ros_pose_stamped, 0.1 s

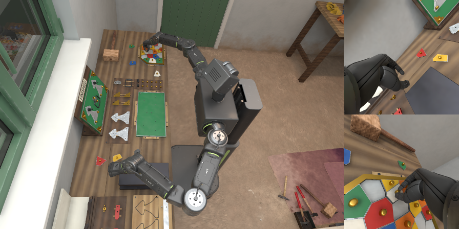R 422 -765 34, 2 -2 -100, 76 -65 3, 0, tips 13 30 105, 13 50 106, 6 36 57, -9 35 51, -18 34 46. L 538 294 141, 0 0 -100, -98 18 0, 10, tips 13 -24 105, 13 -56 105, 5 -36 62, -8 -34 56, -18 -33 50. Base. Camera 406 711 1251, -11 -57 -81, -99 4 11
right_pose: {position: {x: 0.4218, y: -0.7653, z: 0.0335}, orientation: {x: 0.909, y: 0.417, z: 0.005, w: 0.013}}
right_gripper: {position: 0.0003}
right_thumb: {thumb_x: 0.0130, thumb_y: 0.0304, thumb_z: 0.1045}
right_index: {index_x: 0.0134, index_y: 0.0502, index_z: 0.1056}
right_middle: {middle_x: 0.0056, middle_y: 0.0364, middle_z: 0.0570}
right_ring: {ring_x: -0.0086, ring_y: 0.0346, ring_z: 0.0510}
right_little: {little_x: -0.0180, little_y: 0.0337, little_z: 0.0457}
left_pose: {position: {x: 0.5384, y: 0.2940, z: 0.1412}, orientation: {x: 0.641, y: -0.767, z: -0.002, w: 0.000}}
left_gripper: {position: 0.0098}
left_thumb: {thumb_x: 0.0130, thumb_y: -0.0235, thumb_z: 0.1046}
left_index: {index_x: 0.0127, index_y: -0.0556, index_z: 0.1054}
left_middle: {middle_x: 0.0052, middle_y: -0.0364, middle_z: 0.0623}
left_ring: {ring_x: -0.0081, ring_y: -0.0335, ring_z: 0.0557}
left_little: {little_x: -0.0183, little_y: -0.0327, little_z: 0.0503}
base: {forward: 0.0000, left: 0.0000, turn_left: 0.000}

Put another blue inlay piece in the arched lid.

right_pose: {position: {x: 0.4222, y: -0.7650, z: 0.0325}, orientation: {x: 0.904, y: 0.427, z: 0.000, w: 0.019}}
right_gripper: {position: 0.0000}
right_thumb: {thumb_x: 0.0130, thumb_y: 0.0294, thumb_z: 0.1045}
right_index: {index_x: 0.0134, index_y: 0.0512, index_z: 0.1056}
right_middle: {middle_x: 0.0055, middle_y: 0.0363, middle_z: 0.0573}
right_ring: {ring_x: -0.0087, ring_y: 0.0347, ring_z: 0.0512}
right_little: {little_x: -0.0176, little_y: 0.0337, little_z: 0.0457}
left_pose: {position: {x: 0.5384, y: 0.2939, z: 0.1412}, orientation: {x: 0.641, y: -0.767, z: -0.002, w: 0.000}}
left_gripper: {position: 0.0100}
left_thumb: {thumb_x: 0.0129, thumb_y: -0.0237, thumb_z: 0.1046}
left_index: {index_x: 0.0125, index_y: -0.0554, index_z: 0.1053}
left_middle: {middle_x: 0.0051, middle_y: -0.0365, middle_z: 0.0625}
left_ring: {ring_x: -0.0081, ring_y: -0.0334, ring_z: 0.0557}
left_little: {little_x: -0.0182, little_y: -0.0327, little_z: 0.0504}
base: {forward: 0.0001, left: 0.0000, turn_left: 0.000}
